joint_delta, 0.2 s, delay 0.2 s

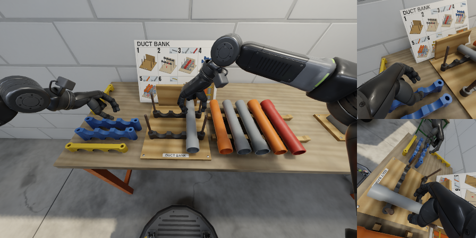R joints 112 31 -90 93 108 -71 -20, 503 -53 120, -3 -20 -98, 16 97 -20, 51, tips 15 14 125, 24 80 125, 6 80 126, -10 41 59, -22 40 54. L joints 111 79 -95 117 88 -49 47, 496 271 104, -1 -44 -90, -100 3 0, 29, tips 15 -25 124, 23 -69 126, 6 -69 125, -10 -40 66, -21 -39 60. Torso joints 172. Base. Head 1 39. Camera 168 3 449, 65 1 -76, 1 -100 0

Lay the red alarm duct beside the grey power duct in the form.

R602603467594415495877498t500501500i500499500m500499500r500499506l500500504 L500499500499500500500501t500501500i500500500m500499500r500500500l500500500 B500500500 E499499
